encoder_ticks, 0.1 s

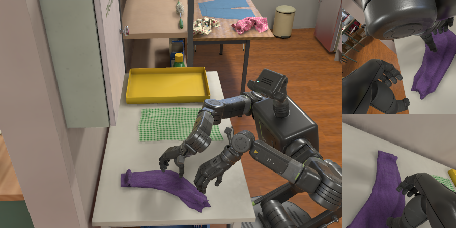R joints 121 -20 -82 41 -121 112 -83, 613 97 944, 1 -1 -100, 70 -72 1, 61, tips 15 9 124, 21 84 126, 4 84 125, -12 85 122, -28 88 109. L joints -25 121 70 110 95 -77 45, 518 260 1004, 0 0 -100, -100 9 0, 42, tips 15 -19 124, 21 -75 125, 4 -76 125, -12 -76 122, -28 -77 109. Torso joints 121. Base. Camera 892 1147 1976, -21 -80 -57, -96 27 -2
3430,1821,1120,2514,676,3319,1103,61,15,9,124,21,84,126,4,84,125,-12,85,122,-28,88,109,1768,3429,2839,3295,3129,1175,2560,42,15,-19,124,21,-75,125,4,-76,125,-12,-76,122,-28,-77,109,121,0,0,2048

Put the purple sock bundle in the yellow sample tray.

3431,1815,1121,2506,678,3323,1106,61,15,8,124,21,84,126,4,85,125,-12,85,122,-28,87,109,1768,3429,2839,3295,3129,1175,2561,42,15,-19,125,21,-76,125,4,-76,125,-12,-76,122,-27,-78,110,121,0,0,2048
